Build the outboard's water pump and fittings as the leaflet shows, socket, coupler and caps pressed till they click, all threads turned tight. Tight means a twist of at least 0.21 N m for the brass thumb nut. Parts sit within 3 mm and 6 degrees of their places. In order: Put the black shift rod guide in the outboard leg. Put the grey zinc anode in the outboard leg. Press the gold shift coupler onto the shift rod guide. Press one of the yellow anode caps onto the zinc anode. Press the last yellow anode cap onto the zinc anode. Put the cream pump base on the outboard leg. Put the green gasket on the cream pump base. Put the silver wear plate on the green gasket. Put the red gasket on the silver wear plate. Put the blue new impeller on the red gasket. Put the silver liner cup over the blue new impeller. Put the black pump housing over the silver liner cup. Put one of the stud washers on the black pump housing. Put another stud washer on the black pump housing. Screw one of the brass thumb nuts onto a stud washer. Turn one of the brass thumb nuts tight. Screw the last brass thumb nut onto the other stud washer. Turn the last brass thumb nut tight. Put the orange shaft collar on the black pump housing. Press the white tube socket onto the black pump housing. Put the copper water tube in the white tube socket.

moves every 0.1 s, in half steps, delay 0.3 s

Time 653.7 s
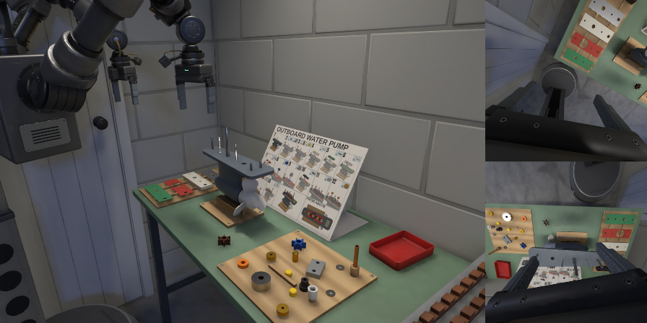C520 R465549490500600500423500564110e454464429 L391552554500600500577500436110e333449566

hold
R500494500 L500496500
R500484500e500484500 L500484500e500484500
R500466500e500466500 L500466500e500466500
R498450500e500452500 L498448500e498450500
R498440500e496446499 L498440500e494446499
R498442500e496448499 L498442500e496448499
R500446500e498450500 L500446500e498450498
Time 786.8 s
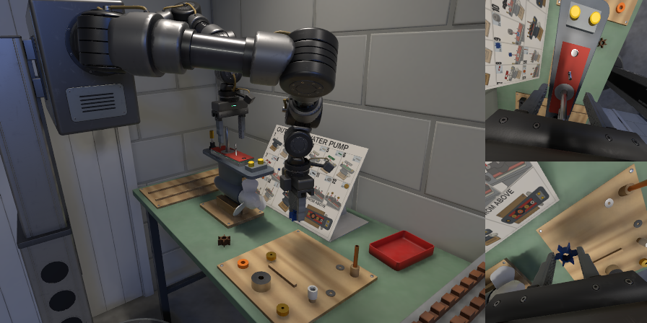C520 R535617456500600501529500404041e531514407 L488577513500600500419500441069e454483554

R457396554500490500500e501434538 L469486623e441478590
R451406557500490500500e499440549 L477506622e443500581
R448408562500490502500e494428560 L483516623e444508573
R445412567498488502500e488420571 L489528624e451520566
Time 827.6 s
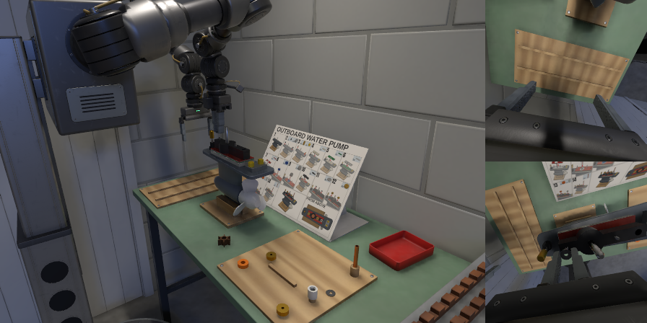C520 R477576526500600500557500418020e505478479 L450594577500600500419500442110e409491608

hold
R500500498 L500500500
hold
hold
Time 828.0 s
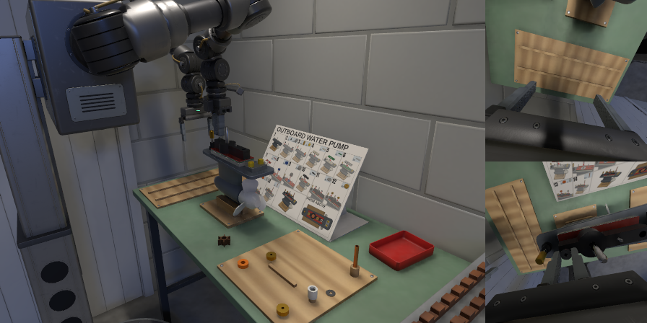C520 R477578527500600500558500418020e505480479 L450594577500600500419500442110e409491608

R500500498
hold
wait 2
R500502498
R500504498
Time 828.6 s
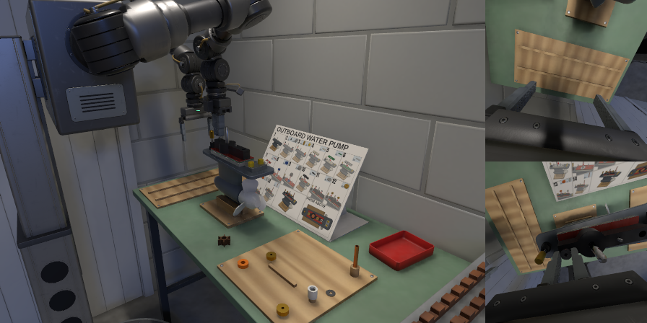C520 R477578526500600500558500418020e505480479 L450594577500600500419500442110e409491608

R500508500
R502510500
R500512500
R500512498
R500512500
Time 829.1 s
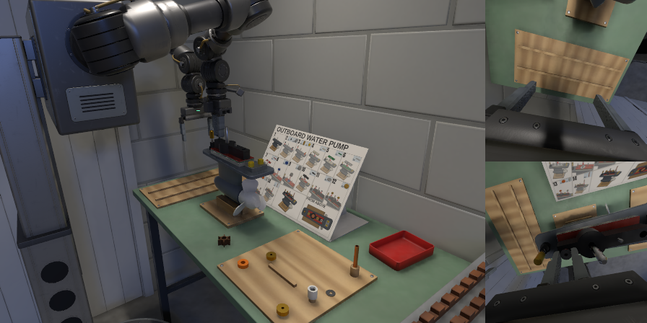C520 R477579526500600500558500418020e505480479 L450594577500600500419500442110e409491608

R500512500
R500510500
hold
hold
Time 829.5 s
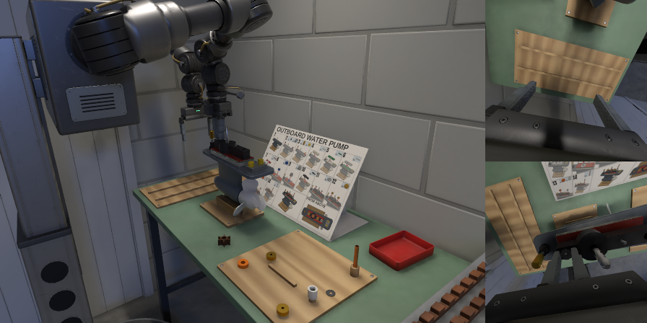C520 R477581526500600500558500418020e505482480 L450594577500600500419500442110e409491608

R500500500500500502512
R500498500
R500488500
R500474498
R500450498
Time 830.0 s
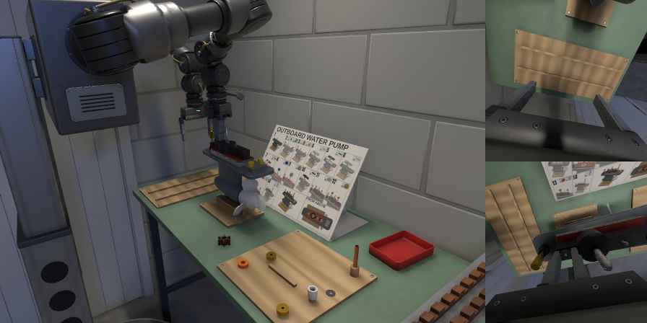C520 R477582526500600500558500418020e505483480 L450594577500600500419500442110e409491608

R501432496
R508422486
R519428468
R536446439
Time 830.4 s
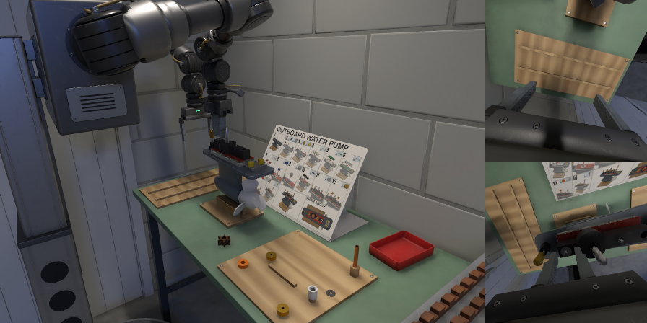C520 R477578526500600500558500418032e505480479 L450594577500600500419500442110e409491608

R553464411e546464415
R564486393e555476399
R566502391
R566514389
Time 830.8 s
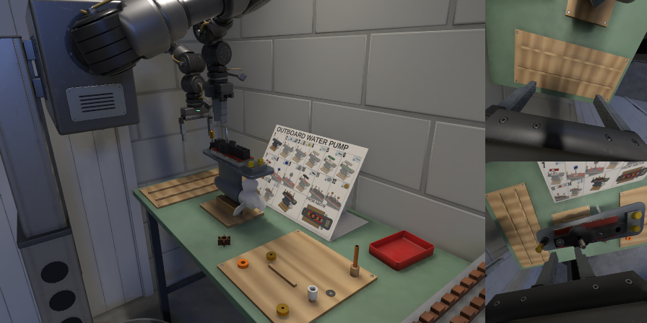C520 R481564519500600500558500418032e511469466 L450594577501600500419500442110e409491608

R564522391498500500505
R562528394
R562534394
R562538394e531526391
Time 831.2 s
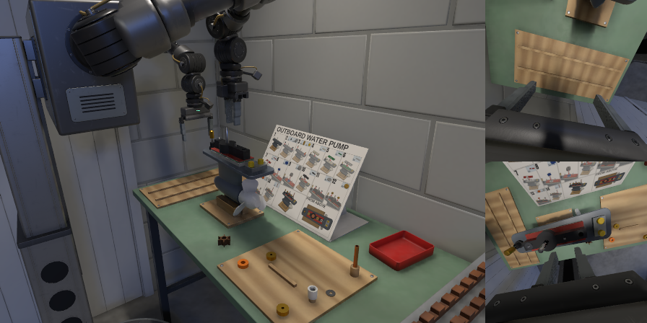C520 R492563501500600501558501418032e519468451 L450594577500600500419500442110e409491608

R562540392500500498500e525528388
R561542396e519532389
R561546398e513538390
R561550398e507542389
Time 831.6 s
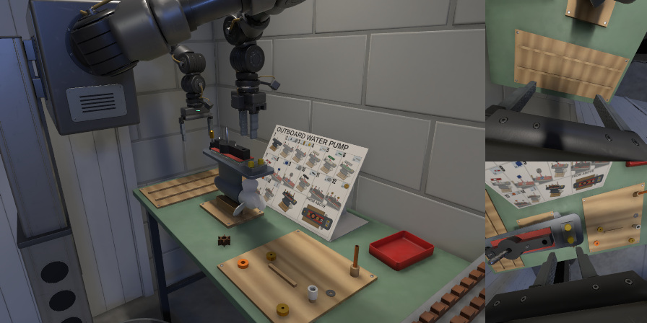C520 R504570481499600500558500418037e527473430 L450594577500600500419500442110e409491608

R561554400e501542390
R558556400e495556393
R558558402e490564396
R556562403e485558401
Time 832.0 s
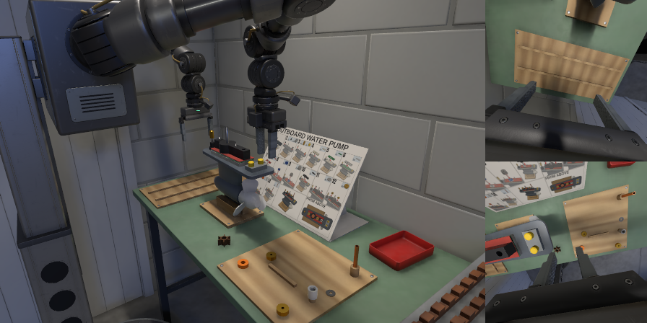C520 R518579459500600500558500418037e530482404 L450594577500600500419500442110e409491608

R558566404e480558408
R557570407e476562421
R553574409e476556431
R551580412e478548447
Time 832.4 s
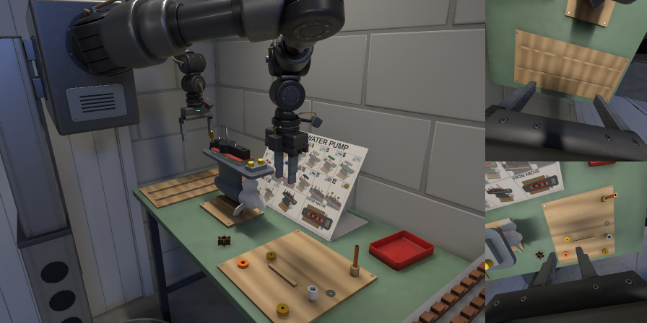C520 R527589443500600500558500418037e528491389 L450594577500600500419500442110e409491608

R550580416e478550455
R547588421
R542594428
R538604436
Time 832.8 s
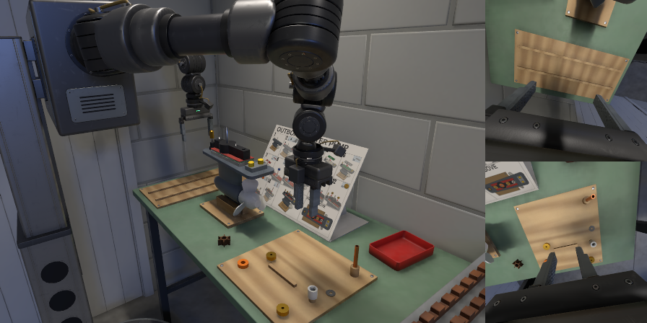C520 R538603426499600500558500418037e524501376 L450594577500600500419500442110e409491608

R531608448
R522602466
R513588481
R505566495
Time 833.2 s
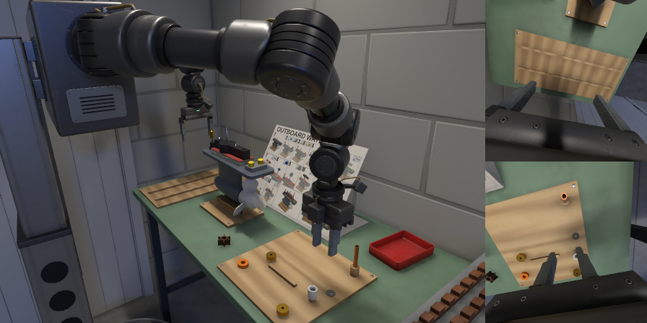C520 R546623410499600500558500418037e522513373 L450594577500600500419500442110e409491608

R500544500
hold
R498506502
R500500502
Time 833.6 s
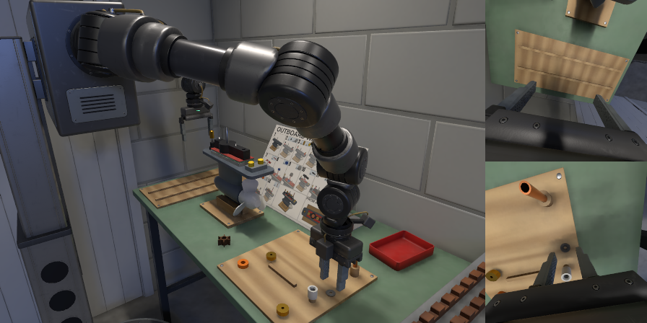C520 R549638406499600500558500418037e522520377 L450594577500600500419500442110e409491608

hold
hold
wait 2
R500498502
hold
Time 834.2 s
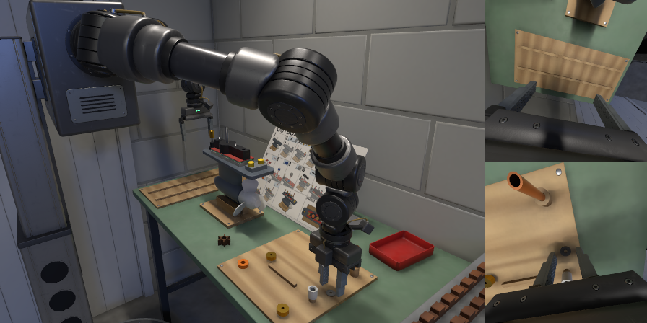C520 R549641407500600500558500418037e522522378 L450594577500600500419500442110e409491608

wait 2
R498502500
R498504500
R496508501
R498510500
R498512500
R500510500
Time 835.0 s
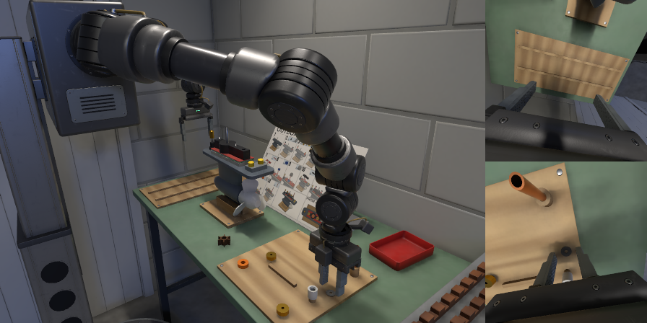C520 R549641407500600500558500418037e522522378 L450594577500600500419500442110e409491608

R500510500
R500508500
R500506500e496510499
R500504500e496510499
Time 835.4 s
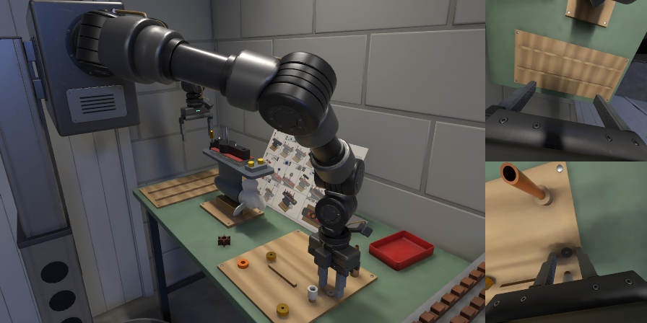C520 R548643407500600500558500418037e523524379 L450594577500600500419500442110e409491608

R500506498
hold
R500506500
R500500500
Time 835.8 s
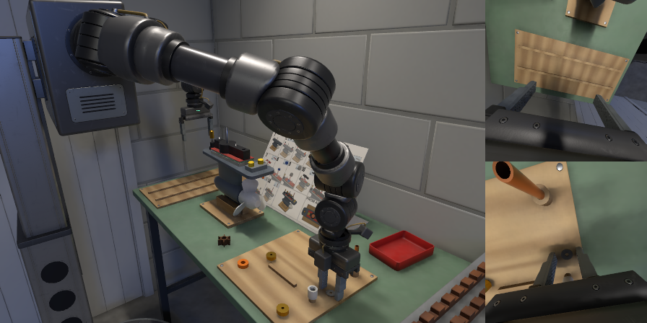C520 R549644407500600500558500418037e522525379 L450594577500600500419500442110e409491608

hold
hold
hold
hold
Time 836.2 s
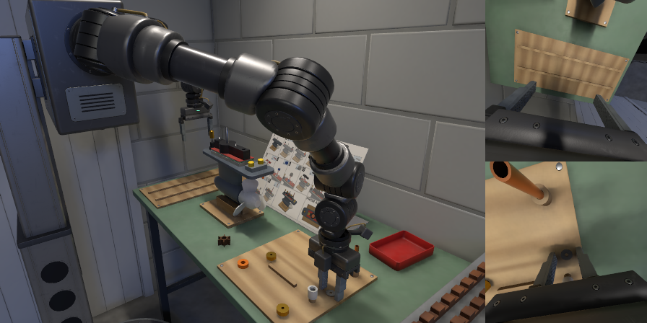C520 R549644407500600500558500418038e522526379 L450594577500600500419500442110e409491608

hold
R498500500500498500474
hold
hold
hold
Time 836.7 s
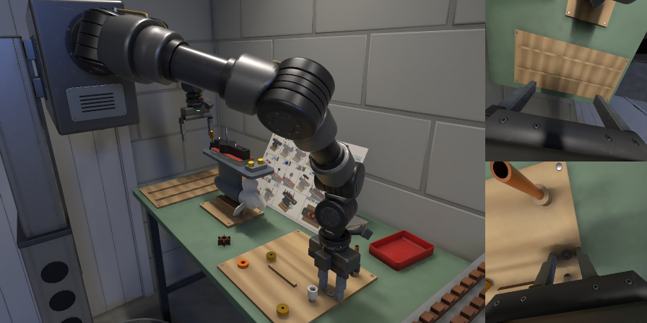C520 R549644407500600500558500419037e522525379 L450594577500600500419500442110e409491608

hold
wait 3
R500490500
R500478500
R497456507
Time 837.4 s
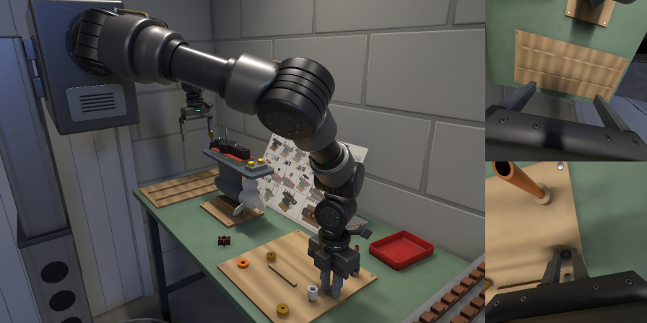C520 R548644407500600500559500419021e522525379 L450594577500600500419500442110e409491608

R491438516
R482420534
R472412548
R465410565
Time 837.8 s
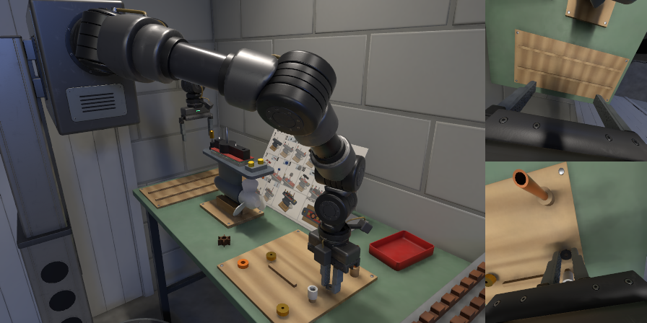C520 R548639408500600500558500419021e522523377 L450594577500600500419500442110e409491608

R458414574
R455420581
R452424584e521468539
R450430586e526466552
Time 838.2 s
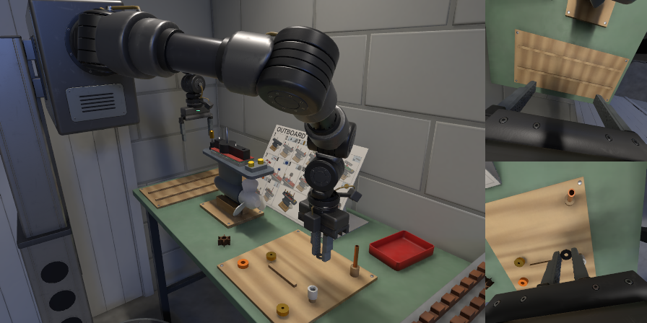C520 R543623417500600500559500419021e522515374 L450594577500600500419500442110e409491608

R449432588e527466560
R449436588e526472566
R449436590e525474575
R449438590
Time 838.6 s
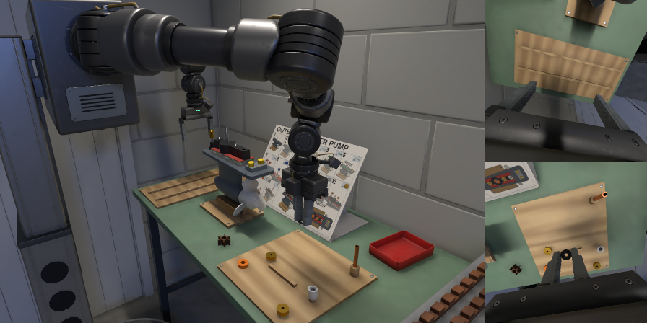C520 R533607435501600500558500419021e526507382 L450594577500600500419500442110e409491608

R447442593e523462593 Le500502500
R446444595e518452602
R446446595e513448607
R444448595e505444611
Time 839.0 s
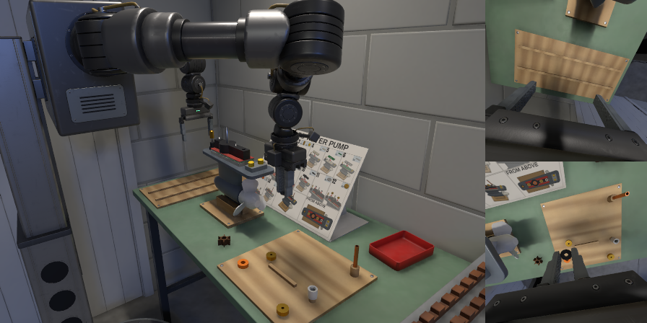C520 R524596449500600500558500419021e530503392 L450594577500600500419500442110e409491608

R444450595e497442612
R444452595e488448616
R444454597
R445456601
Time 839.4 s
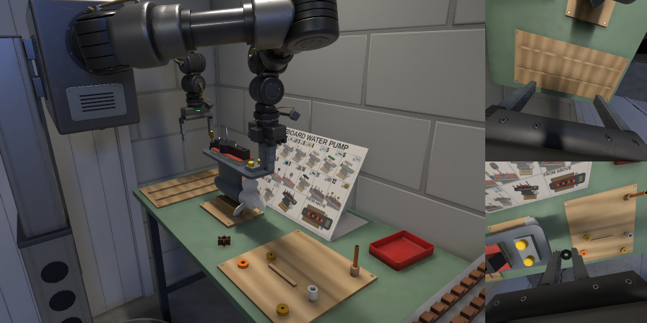C520 R514586467500600500558500419021e532494413 L450594577500600500419500442110e409491608

R443462602e469458609
R444468597e460454609
R447478593e457462601
R455492577
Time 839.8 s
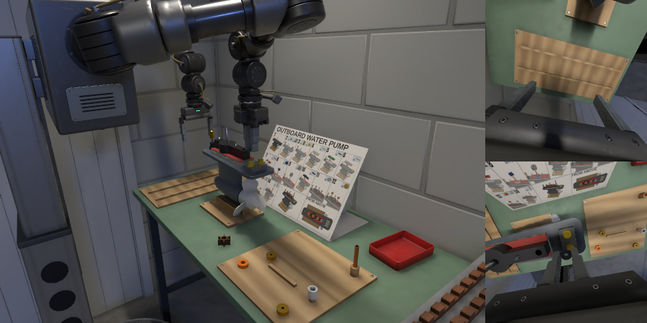C520 R503578486500600500558499419021e529485434 L450594577500600500419500442110e409491608

R466508559
R482518534
R494522513
R500516500
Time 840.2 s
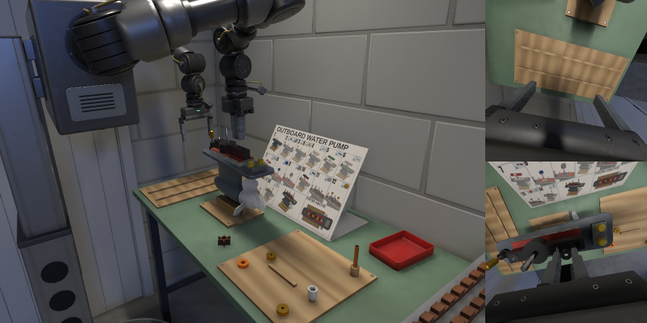C520 R494575502500600499558499419021e522479453 L450594577500600500419500442110e409491608

hold
hold
hold
hold
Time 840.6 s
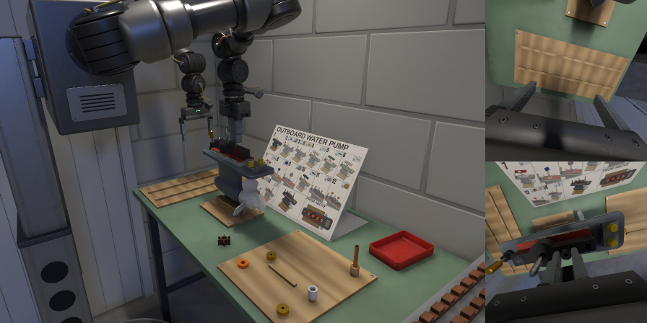C520 R492578505500600500558500419021e520482458 L450594577500600500419500442110e409491608

R500500500
R500504500
R500508500
R500510500
R500510500
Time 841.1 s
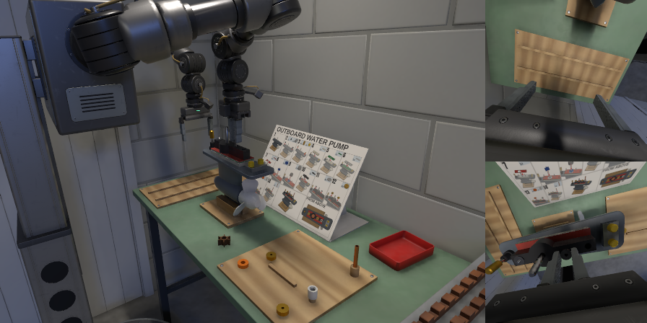C520 R492578505500600500558500419021e520482458 L450594577500600500419500442110e409491608

R500512500
R500512500
R500512500
R498510500
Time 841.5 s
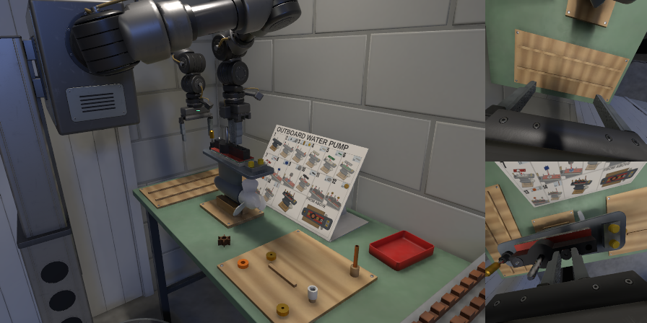C520 R492580505500600500559500419021e520483458 L450594577500600500419500442110e409491608

hold
hold
R500500500500500502512
R500496500
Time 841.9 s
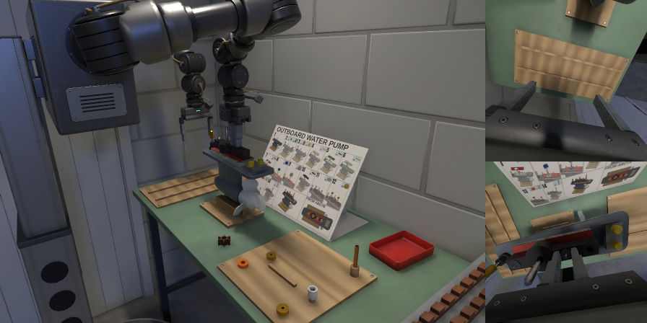C520 R492582505500600500559500419021e521485459 L450594577500600500419500442110e409491608

R500488500
R502478498
R508470488500498498500
R516468475500494500500
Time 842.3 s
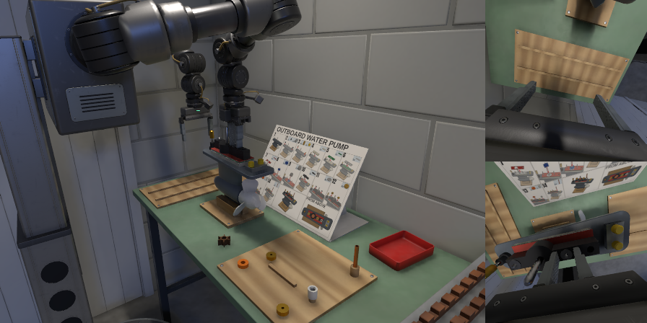C520 R492582505500600500559500419033e521485458 L450594577500600500419500442110e409491608

R530478450500488500500
R546492425500482500500
R554508401500478500500e534496403
R556518391500478500500
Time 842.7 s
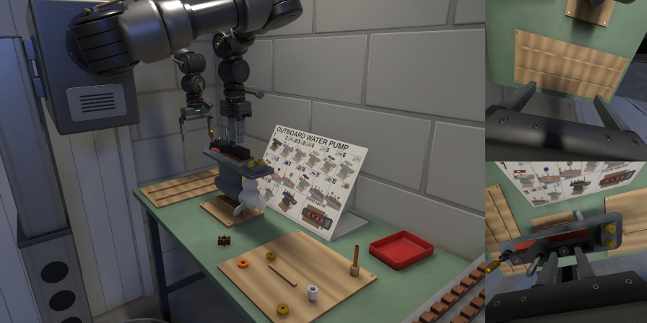C520 R493577503500600500560500420033e521481456 L450594577500600500419500442110e409491608

R552526389500478500500
R545530388498476500511
R541536387498476500500
R539538387500476500500
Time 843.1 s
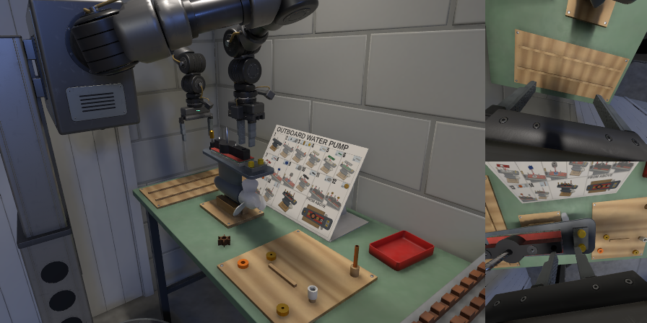C520 R503577487500600500569500428033e527480438 L450594577500600500419500442110e409491608

R535542388500478500500e503528388
R531542387500476498500
R527546388500476498500
R523548388500476500500e482552373
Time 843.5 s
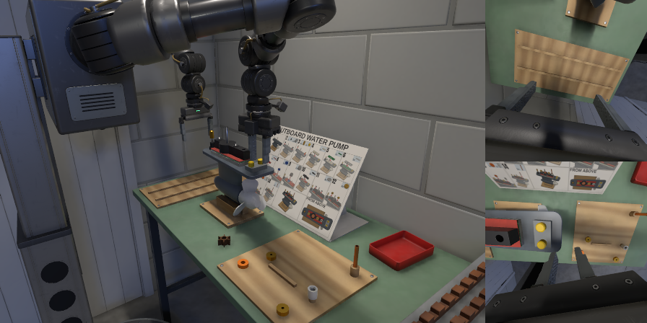C520 R511584466500600500580500440033e531486416 L450594577500600500419500442110e409491608

R521552387500478500500e472556375
R519552387500478500500e465554384
R515556388500476498500e457552384
R511558390500476498500e448546391
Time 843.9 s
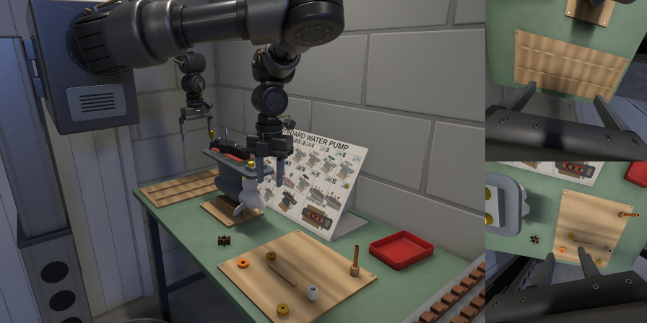C520 R517593443500600500589500455044e528495388 L450594577500600500419500442110e409491608

R507562393500476498500
R506564395498476500500
R502570396498476500500e446534422
R497576401500476500500
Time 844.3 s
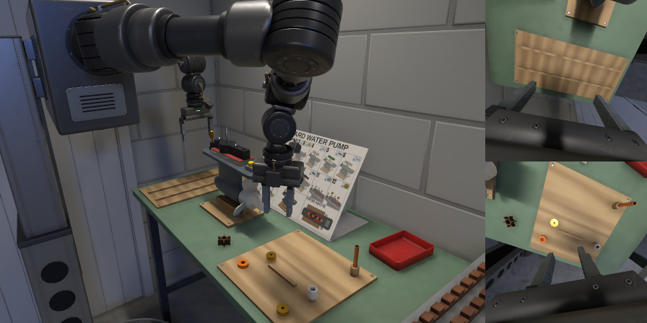C520 R519603424500600500594500467044e522503372 L450594577500600500419500442110e409491608

R494582408500478498500
R494586422500478498500
R494584442500480500500
R496576466500484500500
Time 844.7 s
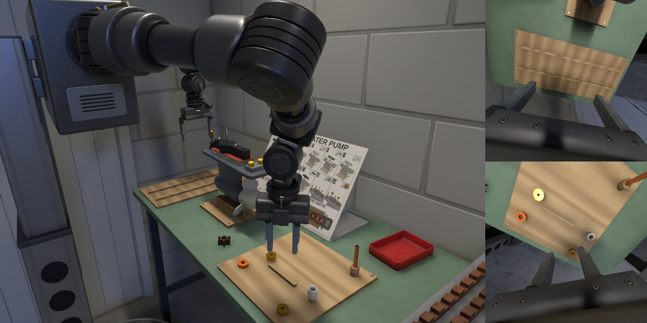C520 R520616405499600500598501482044e512509357 L450594577500600500419500442110e409491608

R498558486502490500500
R499540494
R500518500
hold
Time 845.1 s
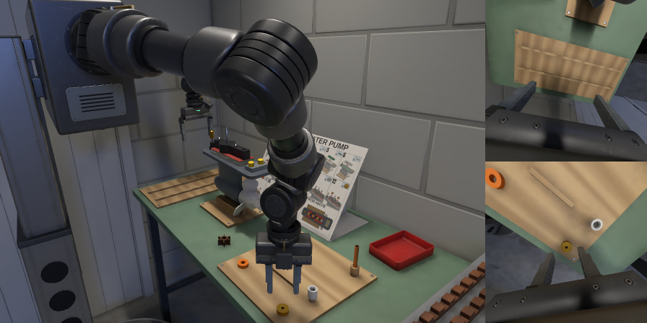C520 R519632393499600499600500495044e509514355 L450594577500600500419500442110e409491608

hold
hold
hold
R500504500
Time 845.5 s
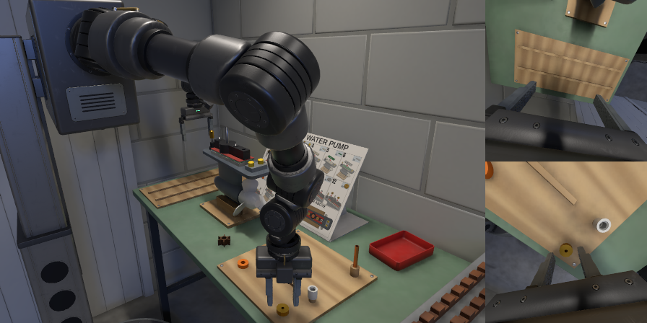C520 R519637392500600500600500497044e510517357 L450594577500600500419500442110e409491608

R498508500
R498512500
R500512500
R500512500
R500512500
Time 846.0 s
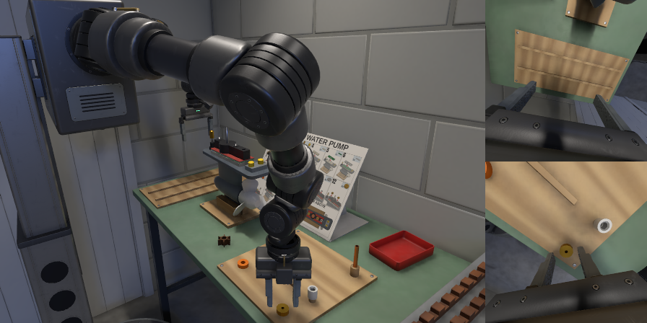C520 R519638392500600500600500496044e510517357 L450594577500600500419500442110e409491608

R500512500
R500514500
R500514500
R498512500
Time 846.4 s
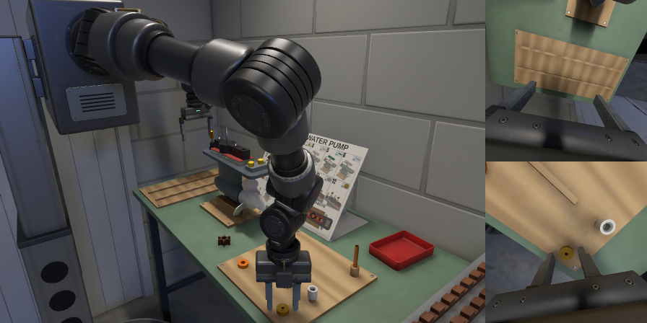C520 R519641392500600500600500496044e511518358 L450594577500600500419500442110e409491608

hold
R500502500
R500500500
R500500500500500498474
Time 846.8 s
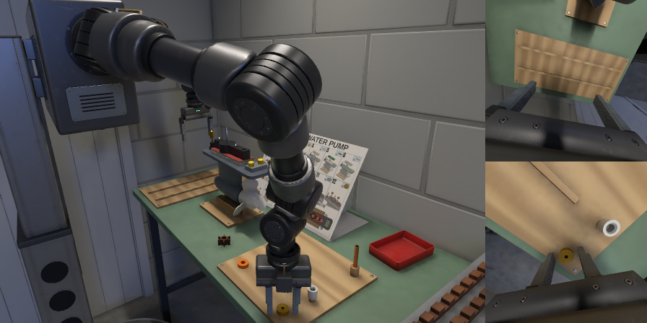C520 R519643392500600500600500496044e512520359 L450594577500600500419500442110e409491608

hold
hold
hold
hold
hold
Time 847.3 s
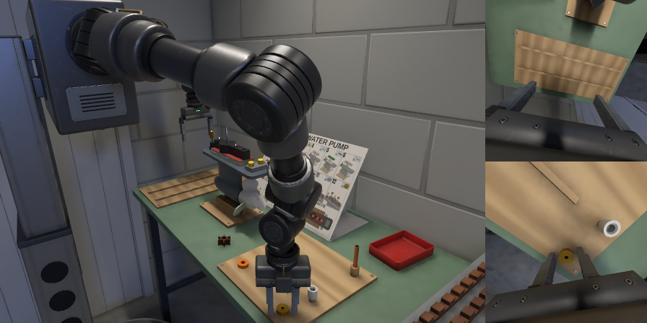C520 R519643392501600500600499496033e512520359 L450594577500600500419500442110e409491608

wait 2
R500490500
R500476500
R500454500
R500434502500498500500
R497414509500488502500
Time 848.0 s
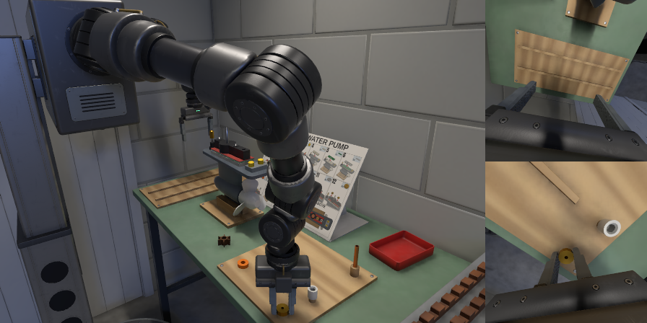C520 R519643392500600500600500497026e512520359 L450594577500600500419500442110e409491608

R500400520498478502500
R501392538498468502500
R499394553498466500500
R498400567500464500500
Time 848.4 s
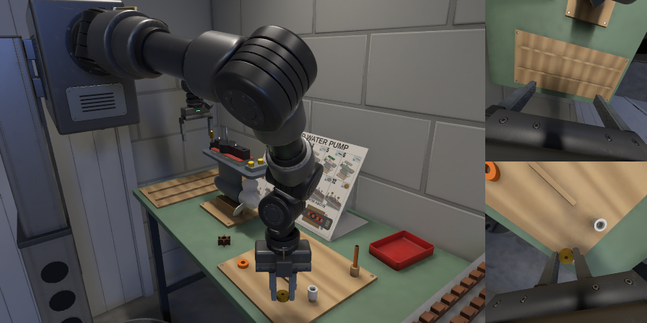C520 R519632393501600500600499499026e508514354 L450594577500600500419500442110e409491608

R495406576500464500500
R493410587498464502500
R492414591498464502500
R489418597498464502500e561466579
